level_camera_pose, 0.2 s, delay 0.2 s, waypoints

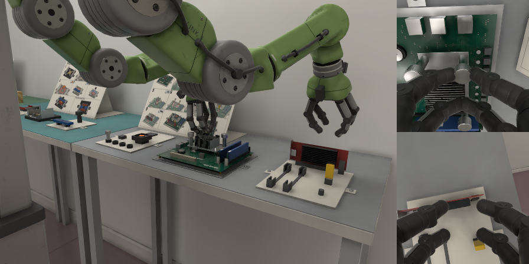R 337 172 742, 30 90 30, 71 0 -71, 30, tips 18 -23 147, 18 23 147, -18 23 147, -18 -23 147. L 23 237 956, 17 98 -13, 62 0 79, 12, tips 20 13 145, 18 -15 146, -18 -5 145, -18 4 145. Base. Camera 1192, 0 25 97, 100 -1 0
R584543436530590530571500429030t500500500i500500500m500500500r500500500 L506559489517598487562500579012t500500500i500500500m500500500r500500500 B500500500

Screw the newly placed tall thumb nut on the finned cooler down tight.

R584543435530591530570500428030t500499500i500501500 L505559487509598481590500543000t499461471i500553452m500548451r500452451
